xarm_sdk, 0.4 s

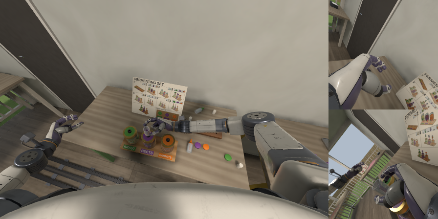R 423 91 204, -53 85 -6, 85 53 -2, 53, tips 15 13 124, 23 80 126, 6 81 125, -10 42 59, -21 39 54. L 438 460 275, 75 -57 -34, -60 -80 0, 45, tips 15 -17 125, 23 -77 125, 6 -76 125, -10 -40 66, -22 -39 60. Base. Head 0 52. Camera 125 0 769, 62 0 -79, 0 -100 0
right.set_servo_cartesian([422.5, 90.9, 203.8, -164.4, -86.3, 106.3])
right.set_gripper_position(465)
right.move_thumb(15.1, 12.8, 124.1)
right.move_index(23.0, 80.2, 125.5)
right.move_middle(6.0, 80.6, 125.2)
right.move_ring(-9.8, 42.3, 59.3)
right.move_little(-21.3, 38.9, 53.7)
left.set_servo_cartesian([437.6, 460.3, 274.8, -179.7, -69.9, -37.4])
left.set_gripper_position(395)
left.move_thumb(15.2, -17.0, 124.7)
left.move_index(23.5, -76.9, 125.4)
left.move_middle(6.4, -76.5, 125.0)
left.move_ring(-9.8, -40.2, 66.1)
left.move_little(-21.6, -39.0, 59.7)
base.move(0.0, 0.0, 0.0)
head.move(-0.1, 52.0)

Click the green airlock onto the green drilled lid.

right.set_servo_cartesian([445.1, 57.6, 203.7, -167.4, -78.5, 107.6])
right.set_gripper_position(448)
right.move_thumb(15.1, 13.8, 124.1)
right.move_index(23.1, 79.1, 125.5)
right.move_middle(6.3, 79.4, 125.2)
right.move_ring(-9.7, 40.5, 65.4)
right.move_little(-21.2, 38.9, 57.2)
left.set_servo_cartesian([437.4, 459.9, 275.0, -179.7, -69.9, -37.4])
left.move_thumb(15.3, -16.9, 124.7)
left.move_index(23.5, -77.0, 125.4)
left.move_middle(6.4, -76.6, 125.1)
left.move_ring(-9.9, -40.0, 66.8)
left.move_little(-21.4, -39.1, 59.7)
base.move(0.0, 0.1, 0.0)
